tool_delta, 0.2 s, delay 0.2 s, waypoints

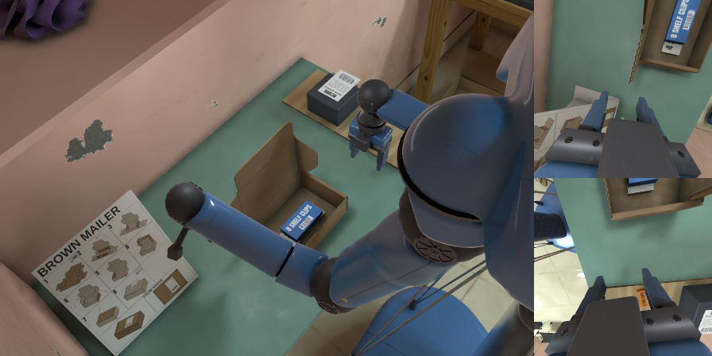R 154 1065 803, 0 100 -1, -79 0 61, 66. L -237 1001 579, -1 96 28, 77 19 -60, 52. Base. Camera 1195, -8 81 58, 99 10 0

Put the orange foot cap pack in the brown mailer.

R381542499499499496500 L500499501500500500500 B500500500
